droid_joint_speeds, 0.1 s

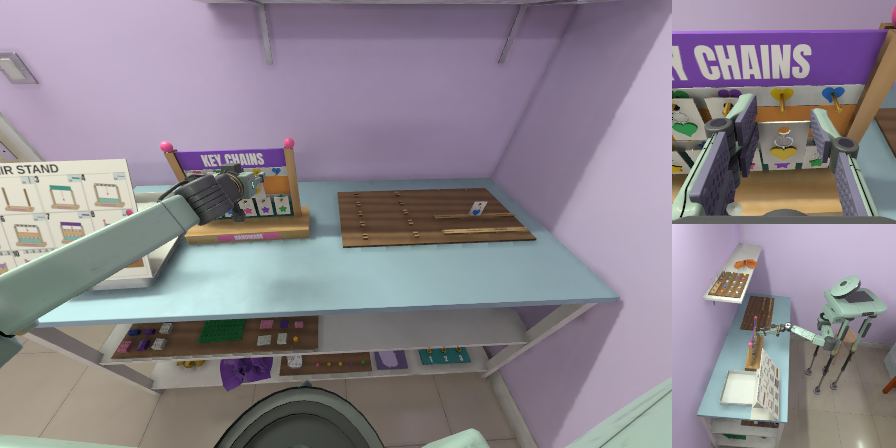R joints -74 106 83 123 131 35 115, 831 -5 238, 89 -30 -35, -32 -95 0, 45. Torso joints 614. Base. Head -21 42. Camera 235 -30 551, 70 -27 -66, -35 -94 0

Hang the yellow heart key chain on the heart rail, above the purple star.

[0.04, -0.01, 0.03, -0.05, 0.02, -0.01, 0.01, 0.65, 0.000, 0.000, 0.000, 0.00, 0.00, 0.00]
